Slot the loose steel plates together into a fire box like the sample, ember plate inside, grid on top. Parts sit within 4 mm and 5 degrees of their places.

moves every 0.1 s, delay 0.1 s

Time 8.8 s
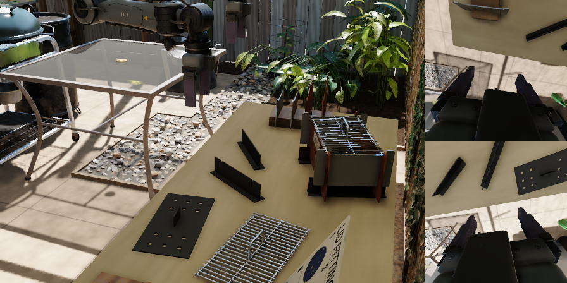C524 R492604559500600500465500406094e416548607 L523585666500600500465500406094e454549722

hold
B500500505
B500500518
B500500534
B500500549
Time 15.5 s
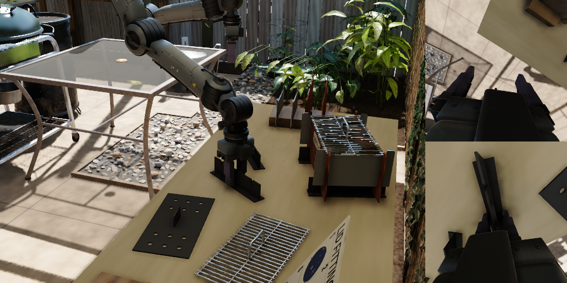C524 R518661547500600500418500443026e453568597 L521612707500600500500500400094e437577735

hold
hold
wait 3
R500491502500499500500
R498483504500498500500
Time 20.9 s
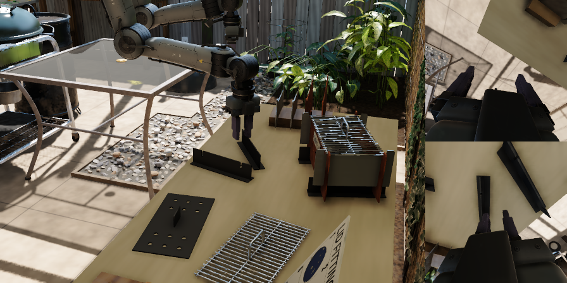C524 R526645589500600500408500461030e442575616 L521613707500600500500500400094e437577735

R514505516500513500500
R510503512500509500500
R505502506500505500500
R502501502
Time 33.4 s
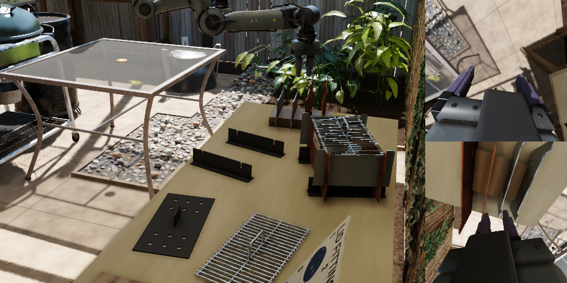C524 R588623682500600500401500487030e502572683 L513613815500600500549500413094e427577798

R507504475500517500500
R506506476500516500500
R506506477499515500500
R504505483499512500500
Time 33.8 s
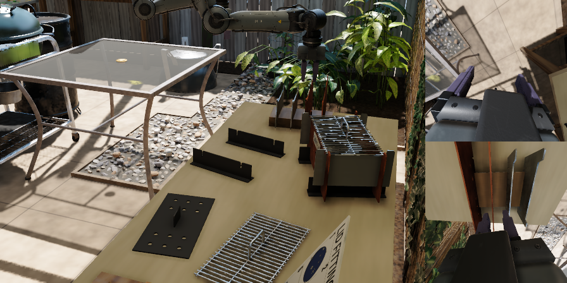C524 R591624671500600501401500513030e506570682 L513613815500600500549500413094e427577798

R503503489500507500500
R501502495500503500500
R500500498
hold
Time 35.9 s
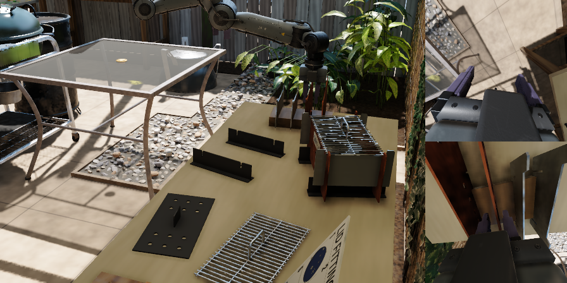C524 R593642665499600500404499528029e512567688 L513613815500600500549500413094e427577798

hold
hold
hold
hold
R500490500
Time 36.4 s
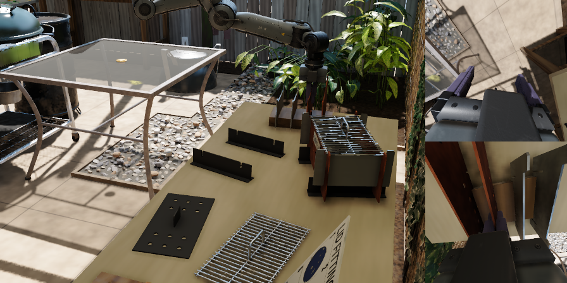C524 R593642665499600500404499527007e512567688 L513613815500600500549500413094e427577798

R500479500
R502468499
R502462499
R502468499
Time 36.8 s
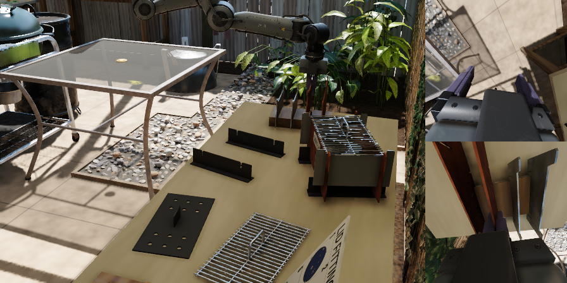C524 R592633665499600500404499527007e510568686 L513612815500600500549500413094e427577798

R502479499
R501488500
R502494500
hold
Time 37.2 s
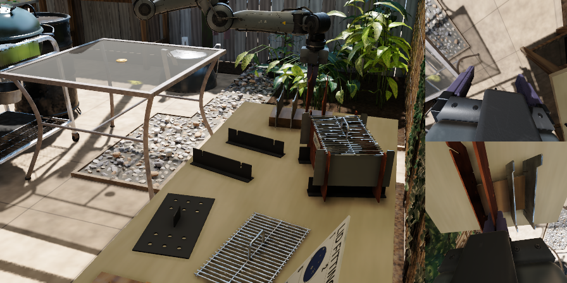C524 R592625665499600500404499527007e509568681 L513613815500600500549500413094e427577798

hold
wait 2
R502496499
R502496498
hold
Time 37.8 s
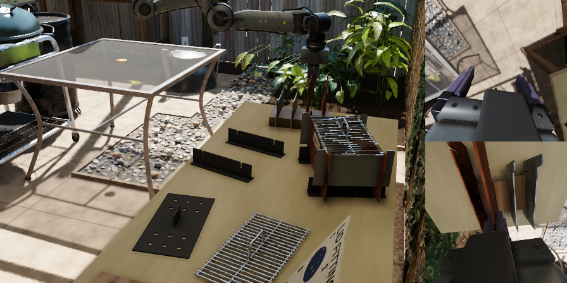C524 R593625665499600500404499527007e510568681 L513613815500600500549500413094e427577798

hold
hold
R496489491500501500500
R489481480500502500500
R482475469500503500500
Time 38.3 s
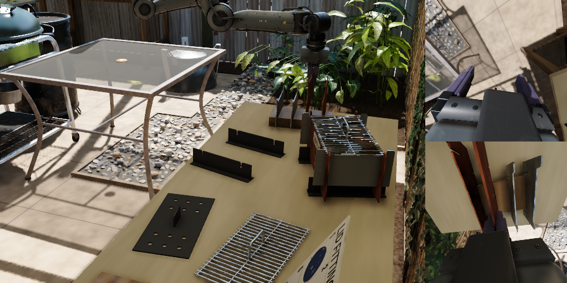C524 R592624663499600500404499528007e509568679 L513612816500600500549500413094e427577798

R478472465500504500500
R480472466500504500500
R483476470500503500500
R486484475500503500500
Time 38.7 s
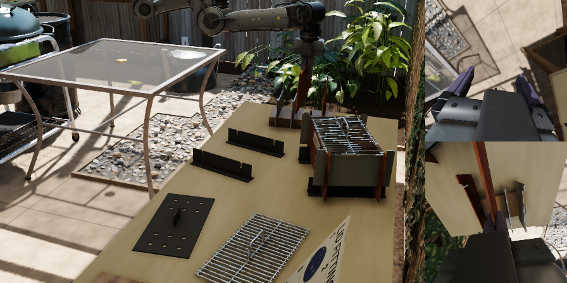C524 R583613649499600501406499533007e502569667 L513613815500600500549500413094e427577798

R485492476499503500500
R481496468499504500500
R475497460500504500500
R472497455500505500500
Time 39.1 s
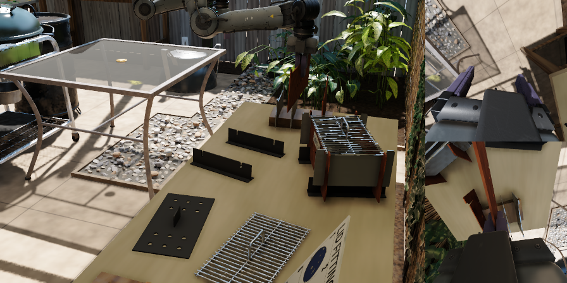C524 R575610637499600500407499538007e496570660 L513612816500600500549500413094e427577798

R472497454500505500500
R472497454500505500500
R473497455499505500500
R476497460499505500500
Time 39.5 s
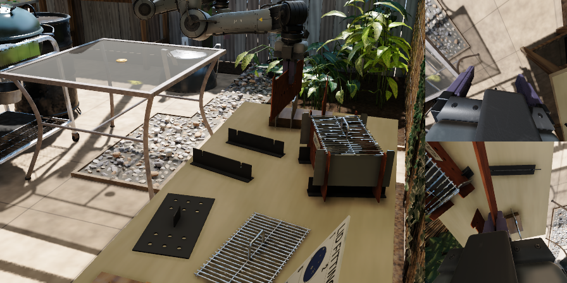C524 R562610617500600501410499544007e489570656 L513612815500600500549500413094e427577798

R480498466500504500500
R484502472500503500500
R486508476499503500500
R483516472499503500500
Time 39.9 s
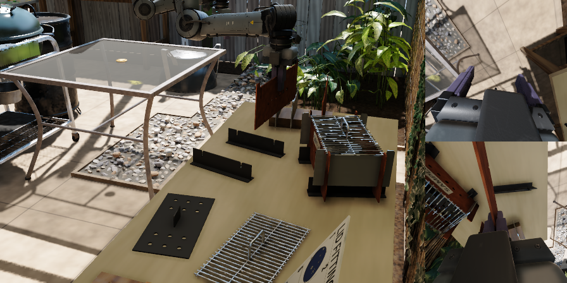C524 R552611602500600501413499550007e487570653 L513613815500600500549500413094e427577798

R479521466500504500500
R478523463500504500500
R479522465499504500500
R484516474499503500500
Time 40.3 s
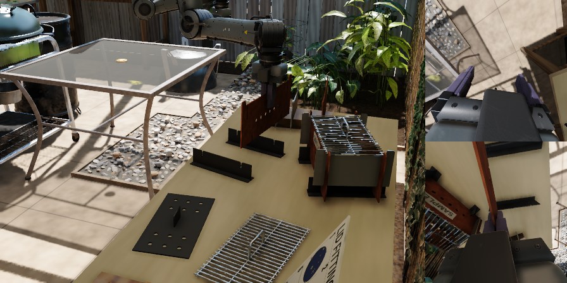C524 R543621588500600501416500554007e491569655 L513613815500600500549500413094e427577798

R490509483500502500500
R496502490
hold
R501496498
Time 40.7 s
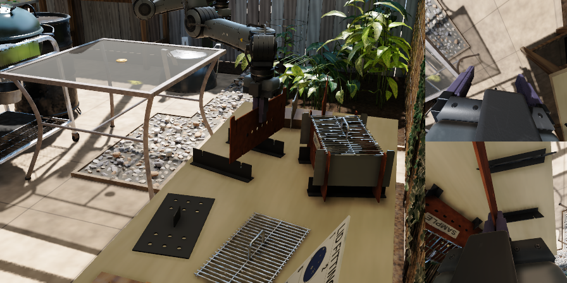C524 R538627580500600500418500557007e494568653 L513613815500600500549500413094e427577798

hold
hold
R501497499
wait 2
R500504499
R500510499499501500500
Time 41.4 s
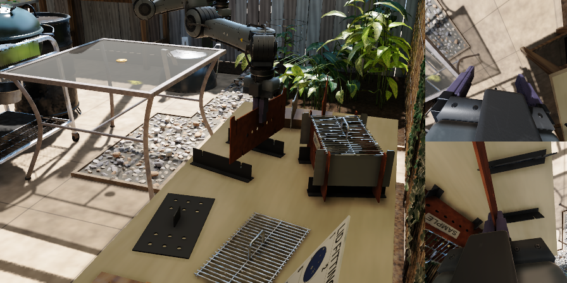C524 R538627580500600500418500557007e494567653 L513612815500600500549500413094e427577798

R501511499
R501508499
R501507498
R500509498
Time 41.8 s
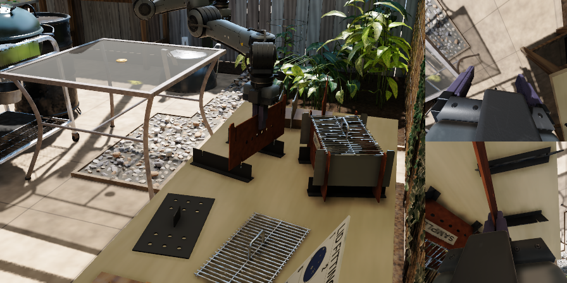C524 R538633580500600499418500558007e496567655 L513612816500600500549500413094e427577798

R500512499
R501513499
R501510500
R501506499
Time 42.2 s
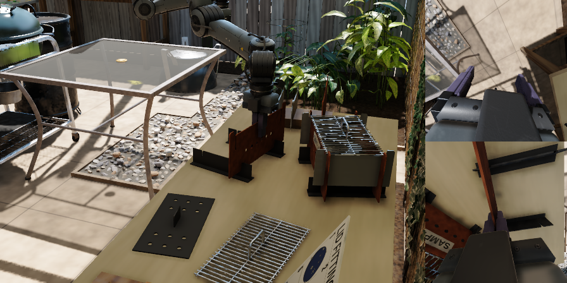C524 R537640579500600500418500558007e499566655 L513613815500600500549500413094e427577798

hold
hold
hold
R500501500500500499522
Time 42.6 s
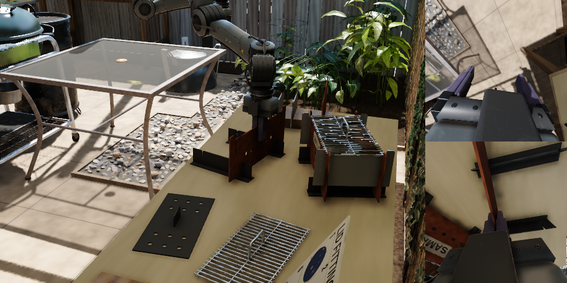C524 R538642579500600499418500558007e500566655 L513613815500600500549500413094e427577798

hold
hold
hold
hold
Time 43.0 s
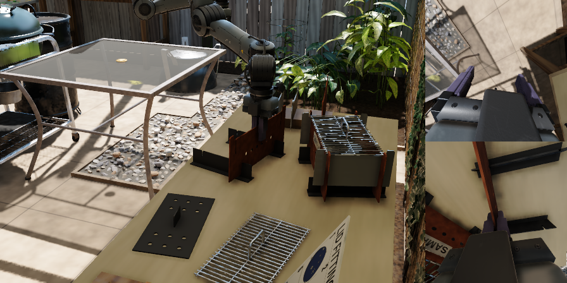C524 R538642579500600499418500558017e500566655 L513613815500600500549500413094e427577798

R500501501
R500499501
R503489503
R506478507500499501500
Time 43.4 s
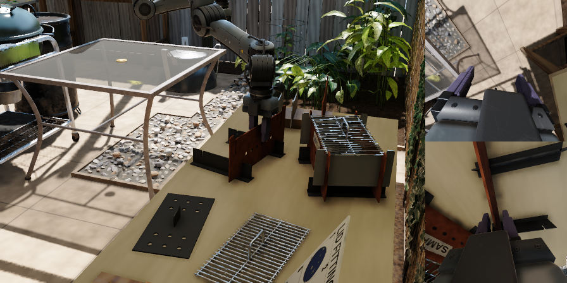C524 R538641579500600499418501558029e500566655 L513613815500600500549500413094e427577798

R510468513500498501500
R515462519500498500500
R522468527501497500500
R528477533501496500500
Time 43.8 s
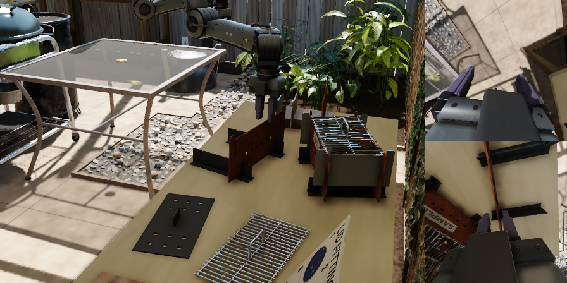C524 R544626586500600499417501555029e495569656 L513613815500600500549500413094e427577798

R529483534501496500500
R527487533501496500500
R523492529501496500500
R522496527500497500500
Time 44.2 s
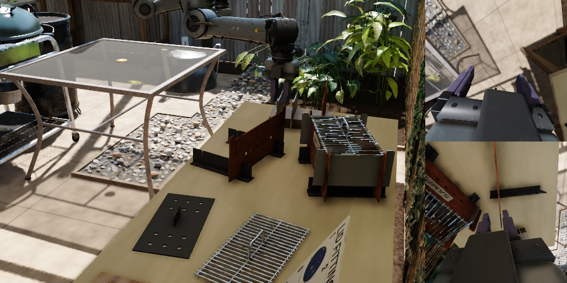C524 R556619601500600499413500550029e493570657 L513613815500600500549500413094e427577798

R526498531500497500500
R531500537501495500500
R533502539501495500500
R532503539500495500500
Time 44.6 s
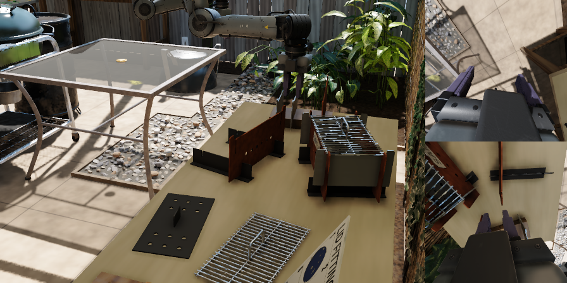C524 R568619616500600500410500544029e497569660 L513613815500600500549500413094e427577798

R532504539500495500500
R532505539500495499500
R533505539501496499500
R533505539501496500500
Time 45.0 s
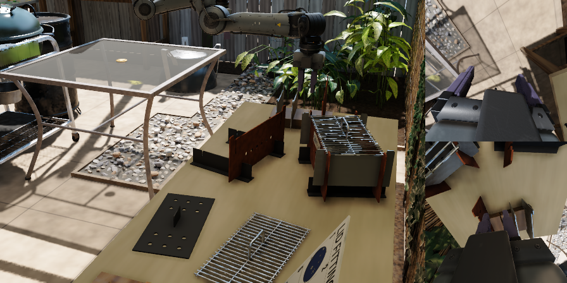C524 R583621633500600500407500538029e505568667 L513613815500600500549500413094e427577798

R533505539500495500500
R532506538500495500500
R530507537500495499500
R528506534500496499500
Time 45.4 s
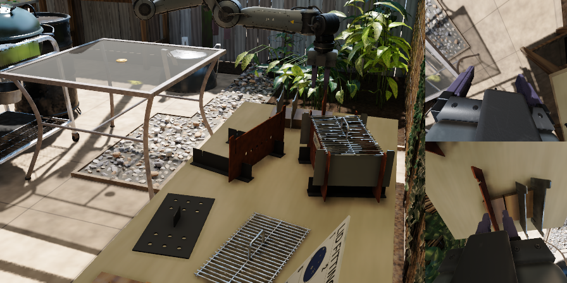C524 R598624650499600500405499531029e516563676 L513613815500600500549500413094e427577798

R521505526500497500500
R514503516500498500500
R506502508
R502501503
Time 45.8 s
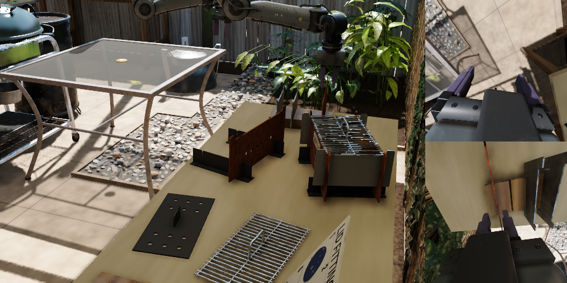C524 R606626660500600500404500527029e524558683 L514612815500600500549500413094e427577798

hold
hold
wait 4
R499500501
hold
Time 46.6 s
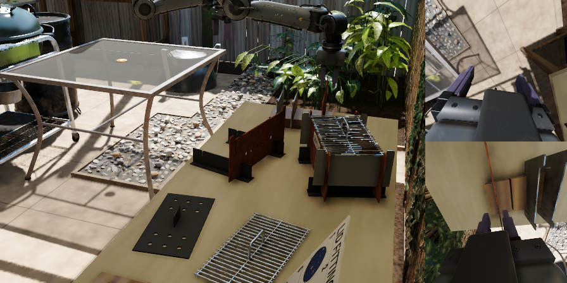C524 R606626661500600500404500527029e525557684 L513613815500600500549500413094e427577798

hold
hold
R498510501
R498520502500499499500
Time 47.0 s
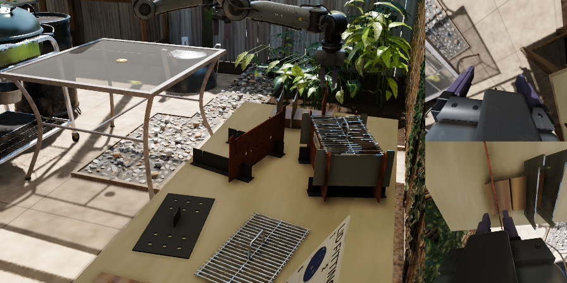C524 R606626661500600500404500527029e524558684 L514613815500600500549500413094e427577798

R498525502
R500525501500500500500
R501522500
R501517500
